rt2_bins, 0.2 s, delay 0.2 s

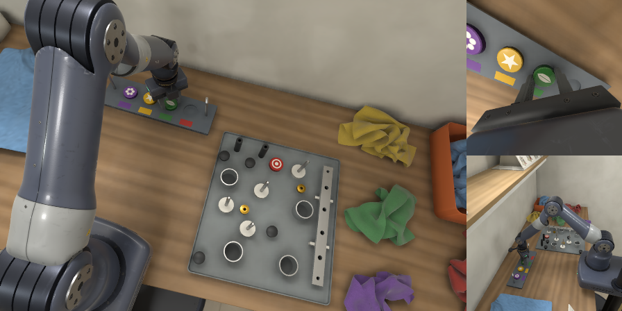R 581 27 31, 0 0 -100, 73 -68 0, 42. Base. Camera 140 -228 812, 39 1 -92, 28 -95 11

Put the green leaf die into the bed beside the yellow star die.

0 128 128 127 128 128 128 134 128 128 128
